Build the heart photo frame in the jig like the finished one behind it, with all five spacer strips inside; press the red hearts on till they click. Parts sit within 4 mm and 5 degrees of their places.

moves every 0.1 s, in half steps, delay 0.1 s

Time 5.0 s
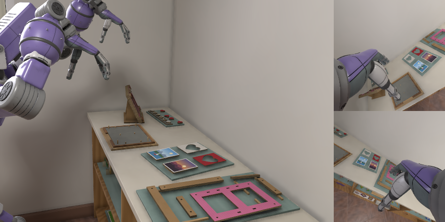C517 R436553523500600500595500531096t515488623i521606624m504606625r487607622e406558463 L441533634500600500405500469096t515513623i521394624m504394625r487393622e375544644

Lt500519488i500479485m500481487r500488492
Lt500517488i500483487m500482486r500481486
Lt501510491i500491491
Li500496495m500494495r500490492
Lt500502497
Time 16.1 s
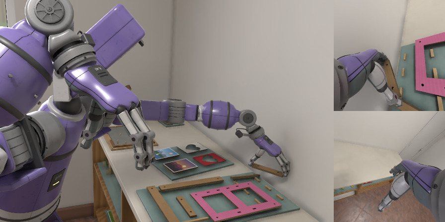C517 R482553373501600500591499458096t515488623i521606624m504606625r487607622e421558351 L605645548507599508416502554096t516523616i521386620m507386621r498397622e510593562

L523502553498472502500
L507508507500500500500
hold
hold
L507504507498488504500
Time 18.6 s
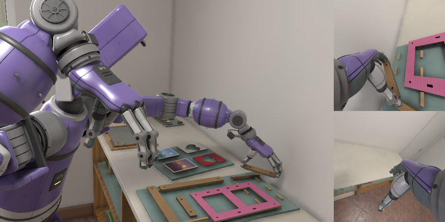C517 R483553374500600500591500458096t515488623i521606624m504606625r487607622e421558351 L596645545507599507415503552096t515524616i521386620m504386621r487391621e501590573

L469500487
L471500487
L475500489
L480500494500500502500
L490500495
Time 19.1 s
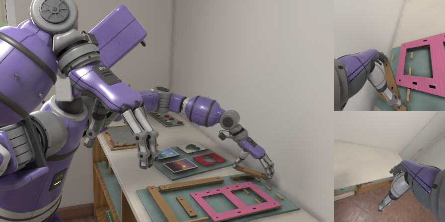C517 R483553374500600500591500458096t515488623i521606624m504606625r487607622e421558351 L587645542507599507415503552096t515524616i521386620m504386621r487391621e495585577

L496500498
hold
hold
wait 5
L500500498
hold
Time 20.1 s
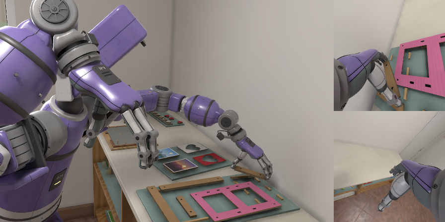C517 R483553374500600500591500458096t515488623i521606624m504606625r487607622e421558351 L586645542507600507415502552096t515524616i521386620m504386621r487391621e495585578

hold
hold
B499499501
B497499508
B493500519
B489500530
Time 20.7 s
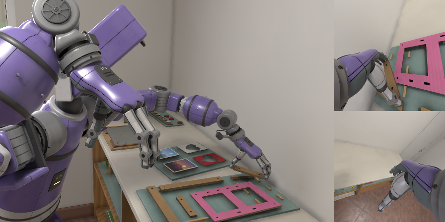C517 R484553375500600500591500460096t515488623i521606624m504606625r487607622e422558351 L584645544506600507414502551096t515524616i521386620m504386621r487391621e493585579

B485499541
B481498550
B478498559
B476498566
B474498572
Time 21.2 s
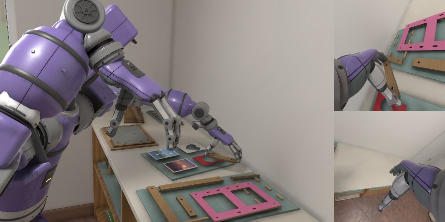C517 R492553393500600500597500477096t515488623i521606624m504606625r487607622e434558357 L560645577505600508406502534096t515524616i521386620m504386621r487391621e468585593

B473497575
B472497577
B472497578
B473497576
B473497575
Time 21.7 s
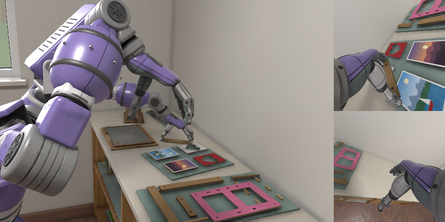C517 R498553423500600500600500506096t515488623i521606624m504606625r487607622e453558371 L511645619503600509400502506096t515524616i521386620m504386621r487391621e418585607

B475498570
B477498563
B480498555
B483499546
B487499536
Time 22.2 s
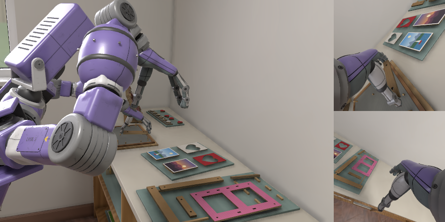C517 R497553448500600500596500529096t515488623i521606624m504606625r487607622e465558388 L462645641500600510402502482096t515524616i521386620m504386621r487391621e373585608

B492499525
B495500515
hold
hold
hold
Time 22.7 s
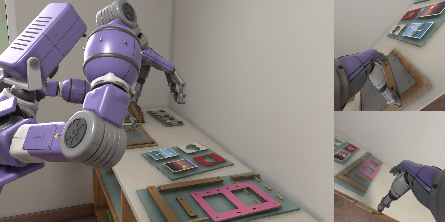C517 R495553455500600500593500536096t515488623i521606624m504606625r487607622e469558394 L448645645500600510403502475096t515524616i521386620m504386621r487391621e358585606

hold
hold
hold
L502500519499498498500
L507500541496496498500
L509500562495492497500
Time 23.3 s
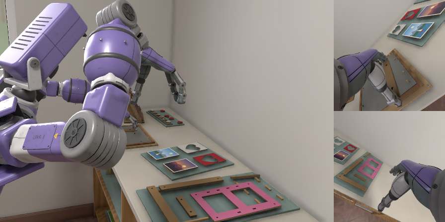C517 R495553455500600500593500536096t515488623i521606624m504606625r487607622e469558394 L448645647500600509403502475096t515524616i521386620m504386621r487391621e359585606

L513500574493490495500
L511504578492488493500
L512512575492488493500
L509528559495490494500
L507542538496492495500
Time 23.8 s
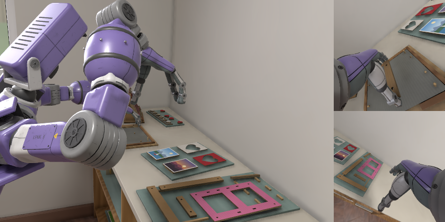C517 R495553455500600500593500536096t515488623i521606624m504606625r487607622e469558394 L451646665504600502406505466096t515524616i521386620m504386621r487391621e374593606

L503542520
L501534507
L500520503
hold
L500502500
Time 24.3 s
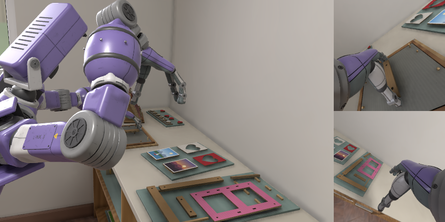C517 R495553455500600500593500536096t515488623i521606624m504606625r487607622e469558394 L452656670506600500407506463096t515524616i521386620m504386621r487391621e385598604

hold
hold
hold
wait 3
L500500503
hold
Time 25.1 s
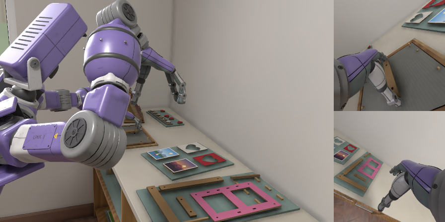C517 R495553455500600500593500536096t515488623i521606624m504606625r487607622e469558394 L452656670506600500407506463096t515524616i521386620m504386621r487391621e384598604

hold
hold
L498500501500498500500
L498502501497498500500
L498506501
L500508500
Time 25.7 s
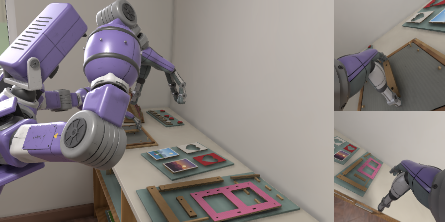C517 R495553455500600500593500536096t515488623i521606624m504606625r487607622e469558394 L452656671506600500408506462096t515524616i521386620m504386621r487391621e385598604

L500508500
L500508500
L500508500
hold
hold
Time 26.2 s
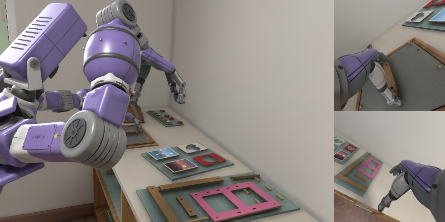C517 R495553455500600500593500536096t515488623i521606624m504606625r487607622e469558394 L452658671506600499408506462096t515524616i521386619m504386621r487391621e387599604

hold
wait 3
L500496500
L500488500
L500488500
hold
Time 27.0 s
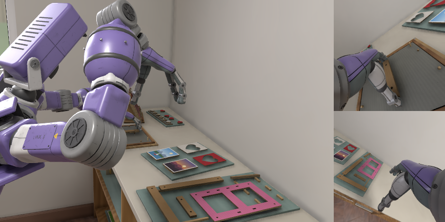C517 R496553455500600500593500536096t515488623i521606624m504606625r487607622e469558394 L452656671506600499408505462096t515524616i521386619m504386621r487391621e386599604

hold
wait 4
L499502498
L500506497500500497500
L500510497
L499510498
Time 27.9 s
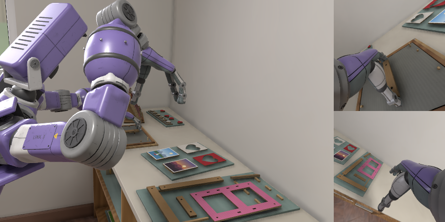C517 R495553455500600500593500536096t515488623i521606624m504606625r487607622e469558394 L452657670507600499408507462096t515524616i521386619m504386621r487391621e385599604

L500508500
hold
hold
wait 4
Li500501500m500501500
Li500499500m500500501
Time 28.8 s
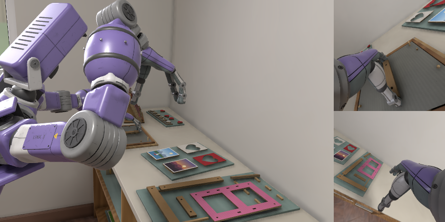C517 R495553455500600500593500536096t515488623i521606624m504606625r487607622e469558394 L452658670508600499408507462096t515524616i521386619m504386621r487391621e385599604

Lt500501499i500499499m500499499r500499499
Lt498502499i500498499m500498499r500498499
Lt498503498i500498498m500498498r500497498
Lt500504498i500496497m500496497r500496498
Lt502502498i500495496m500495496r500491494
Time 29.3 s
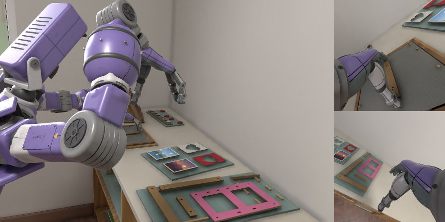C517 R495553455500600500593500536096t515488623i521606624m504606625r487607622e469558394 L452658670508600499408507462096t513526615i521383618m504383619r487388619e385599604

Lt502500500r500491494
Li500498499r500493495
hold
hold
hold
L500482500
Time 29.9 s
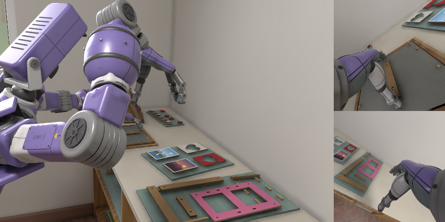C517 R495553455500600500593500536096t515488623i521606624m504606625r487607622e469558394 L452658670508600499408507462096t515527614i521379615m504379616r487378612e385599604

L500464500
L500456500
L500456500
L500462500
L498470501
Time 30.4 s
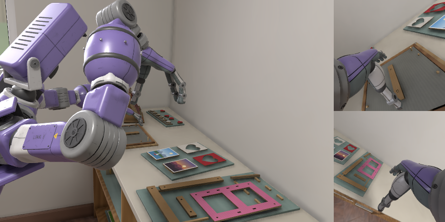C517 R495553455500600500593500536096t515488623i521606624m504606625r487607622e469558394 L452649670508600499408507462096t515527614i521379615m504379616r487378612e382596605

L500482500
hold
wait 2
Li500501500m500501500
Lt500497502i498505503m500515503r500509503
Lt502492506i496510507m500554494r500543504
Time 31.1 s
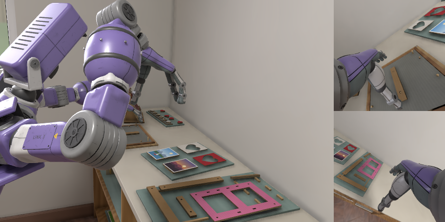C517 R495553455500600500593500536096t515488623i521606624m504606625r487607622e469558394 L452645670508600499408507462096t515527614i521379615m504379616r487378612e381594606

Lt500488508i495513508m501568473r502574480
Lt500488506i496511505m502553461r503565455
Lt500493503i498507503m502523470r504532456
Lt499497501m501506487r501507475
Lm500502493r500501491
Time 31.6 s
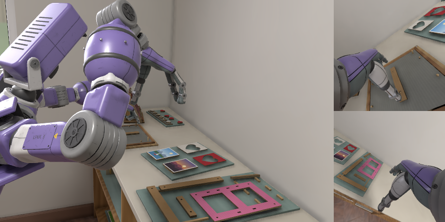C517 R495553455500600500593500536096t515488623i521606624m504606625r487607622e469558394 L452645670508600499408507462075t516514622i515394623m506454582r490459576e381594606

Lm500501495r500501496
L504500486t500489502i500505502
L511500463t500483502i500510502e460490504
L518498439t500485501i500511501
L523500423t500489500i500512500
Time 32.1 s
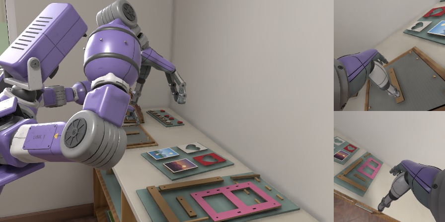C517 R496553455500600500593500536096t515488623i521606624m504606625r487607622e469558394 L453645667507600500408507462060t515503625i515400625m506456574r490460566e377594606

L527500412498500501500t500490500i500510500
L529500405t500487500i500511500
L531500401t500495500i500511500
L533500397498502501500t500497500i500510500
L531498398t500498500i500505500
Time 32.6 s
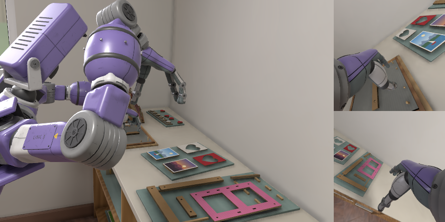C517 R495553455500600500593500536096t515488623i521606624m504606625r487607622e469558394 L460645643507600500408506462033t515485625i515419626m506456574r490460566e366590606

L531500398500500503500i500503500
L531500398t500497500
L532498400t500500499i500502500m500500499r500500499
L531498401t500499500i499500500m500501500e530514499
L531500401498500501500t500499500m500500501e537516498
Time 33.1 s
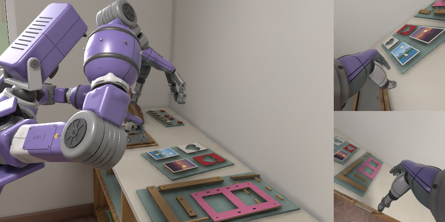C517 R495553455500600500593500536096t515488623i521606624m504606625r487607622e469558394 L468645615505600500408505462027t515483625i515425626m506456574r490460566e368592606

L531500398e543522496
L532500400r500500501
L531500398500502503500
L531500401i501500500
L531500398
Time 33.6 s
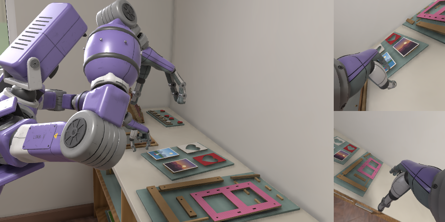C517 R495553455500600500593500535096t515488623i521606624m504606625r487607622e469558394 L476645587504600500407503462026t515482625i515424626m506457575r490460566e381599604

L531500401e572528475
L531500398500500503500m500500499e580526469
L531498401e581526463
L531500398e580526456
L530500399e580524449
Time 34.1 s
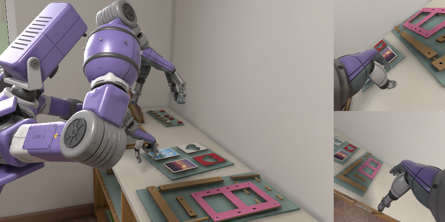C517 R496553455500600500593500536096t515488623i521606624m504606625r487607622e469558394 L485645559502600500407502462027t515482625i516424626m506456574r490460566e401607597

L530500399e580520443
L531500401500500503500e577516439
L531498398e576512432
L531500401e569508429
L529500405500502500500
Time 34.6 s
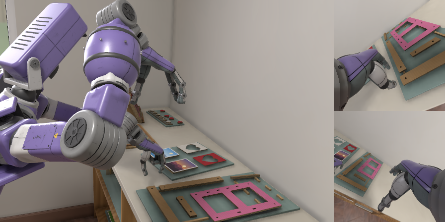C517 R495553455501600500593500536096t515488623i521606624m504606625r487607622e469558394 L493644532501600500407501462027t515482625i516424626m506456574r490460566e422612580

L527498406
L525500416
L522500431500500500500
L519500441
L514500450500500500500e525490457
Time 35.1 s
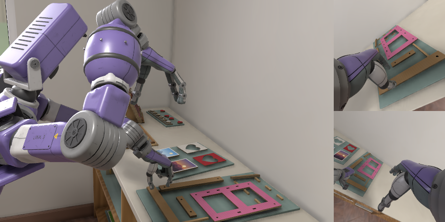C517 R496553455500600500593500535096t515488623i521606624m504606625r487607622e469558394 L500644508500600500407500463027t515482625i516424626m506456574r490460566e436614561

L510500464
L507500479
L502500493
hold
hold
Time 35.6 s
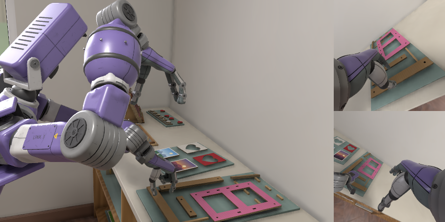C517 R496553455500600500593500536096t515488623i521606624m504606625r487607622e469558394 L502644500500600500407500463027t515482625i516424626m506456574r490460566e440612554

hold
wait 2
L500520500
L501540502
L503548500
L502544499
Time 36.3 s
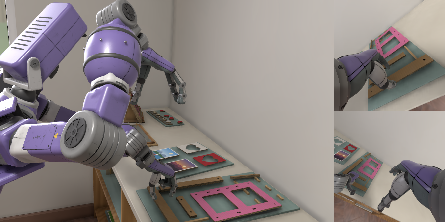C517 R495553455500600500593500536096t515488623i521606624m504606625r487607622e469558394 L502650500500600500407500463027t515482625i516424626m506456574r490460566e439614554

L499534498
L500526500
L500514500
hold
hold
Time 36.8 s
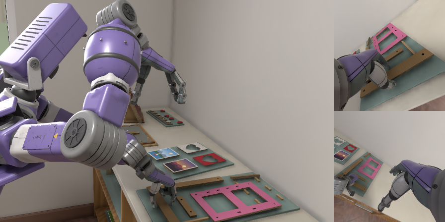C517 R495553455500600500593500536096t515488623i521606624m504606625r487607622e469558394 L502657500500600500407500463027t515482625i516424626m506456574r490460566e437618553

Lt500497500i500503500
Lt500495500i500506500
Lt500495500
Lt500495500i500506500
Lt500495500i500506500
Lt500495500i500506500
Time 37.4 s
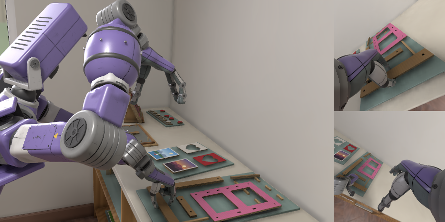C517 R495553455500600500593500536096t515488623i521606624m504606625r487607622e469558394 L502657500500600500407500463017t515476625i516431626m506457574r490460566e437618553

Lt500499499i500502499r500500499
Lm500500499
Lr500500498
hold
hold
L500480500
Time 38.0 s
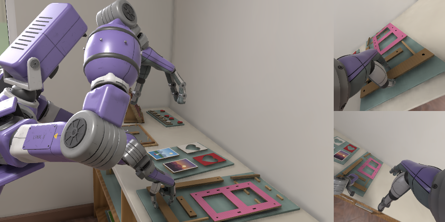C517 R495553455500600500593500536096t515488623i521606624m504606625r487607622e469558394 L502657500500600500407500463017t515477624i516432625m506456573r490460565e437618553

L498458504e511478507
L490448526
L478452553
L466468576
L458486592
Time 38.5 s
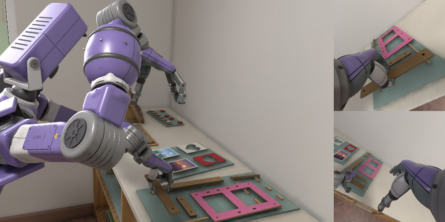C517 R496553455500600500593500536096t515488623i521606624m504606625r487607622e469558394 L499646507501600500407501463017t515477624i516432625m506456573r490460564e436614559

L458498598e442496585
L458500601e437490584
L458498598e432490578
L458500598e425488573
L458500598e419482568
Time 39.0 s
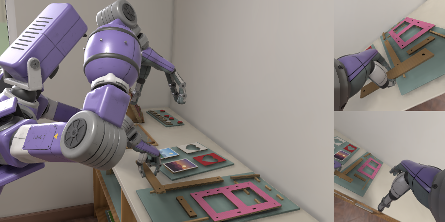C517 R496553455500600500593500536096t515488623i521606624m504606625r487607622e469558394 L488645534501600500407501463017t515477624i516432625m506456573r490460564e420613582

L458502601
L458502598
L456500599
L456498599
L456500599e408456538
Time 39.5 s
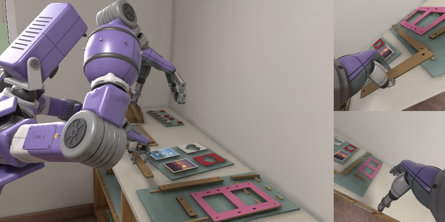C517 R496553455500600500593500536096t515488623i521606624m504606625r487607622e469558394 L476645561500600500407500463017t515477624i516432625m506456573r490460564e396607598

L456502599
L458500601
L458500601
L458500598
L456500599500502500500
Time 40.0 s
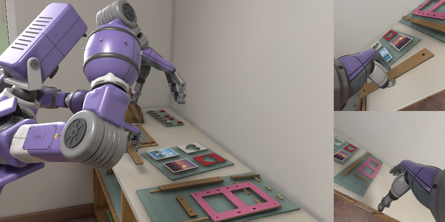C517 R495553455500600500593500536096t515488623i521606624m504606625r487607622e469558394 L465645589500600500407500463017t515476624i516432625m506456573r490460564e373596606

L456500599
L458500598
L458498598
L459500597
L458500601
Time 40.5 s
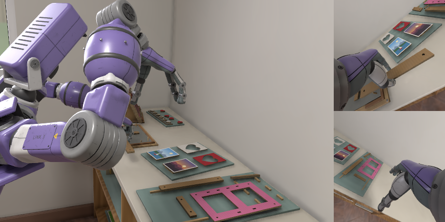C517 R495553455500600500593500536096t515488623i521606624m504606625r487607622e469558394 L453645616500600500407500464017t515476624i516432625m506456573r490460564e357584606

L456500599
L457500596
L458500598
L458500595
L460502591
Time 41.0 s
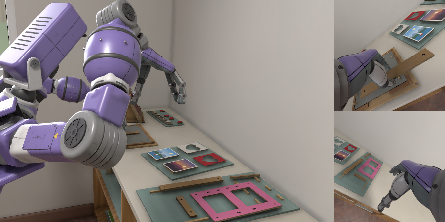C517 R495553455500600500593500536096t515488623i521606624m504606625r487607622e469558394 L442645643501600499407500464017t515476624i516432625m506456573r490460564e353581605

L462502584
L468504572
L473510560
L484520538
L494526518
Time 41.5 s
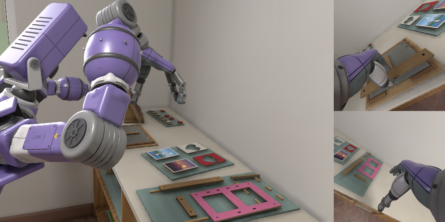C517 R495553455500600500593500536096t515488623i521606624m504606625r487607622e469558394 L433647663501600499407500464017t515476624i516432625m506456573r490460564e358585606

L498520507
L498510501
hold
L500500500
hold
hold
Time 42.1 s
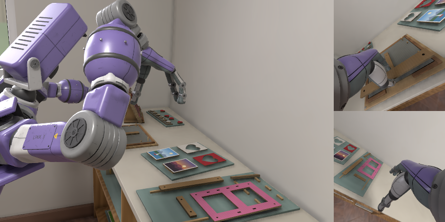C517 R495553455500600500593500536096t515488623i521606624m504606625r487607622e469558394 L433650664500600500407500464017t515476624i516432625m506456573r490460564e359587606

hold
L503502498500500503500
L506502498501500504500
L504502499e503494500
L500502500501500502500
L498506501
